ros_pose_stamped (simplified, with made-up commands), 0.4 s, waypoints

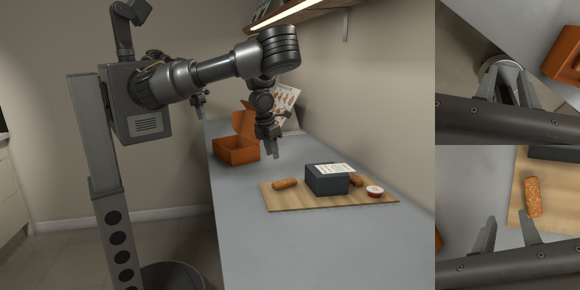R 459 -330 125, 21 -2 -98, -10 -99 -1, 36. L 457 300 162, 6 -21 -97, 9 -97 22, 32. Base. Camera -139 -1092 490, 42 85 -31, 88 -46 -8
right_pose: {position: {x: 0.4589, y: -0.3302, z: 0.1252}, orientation: {x: 0.993, y: -0.052, z: 0.104, w: 0.003}}
right_gripper: {position: 0.0356}
left_pose: {position: {x: 0.4574, y: 0.2999, z: 0.1621}, orientation: {x: 0.992, y: 0.049, z: 0.024, w: 0.109}}
left_gripper: {position: 0.0322}
base: {forward: 0.0000, left: 0.0000, turn_left: 0.000}

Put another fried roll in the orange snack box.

right_pose: {position: {x: 0.4605, y: -0.3869, z: 0.1251}, orientation: {x: 0.994, y: -0.043, z: 0.102, w: 0.006}}
left_pose: {position: {x: 0.4573, y: 0.3000, z: 0.1616}, orientation: {x: 0.993, y: 0.049, z: 0.025, w: 0.108}}
base: {forward: 0.0001, left: 0.0000, turn_left: 0.000}
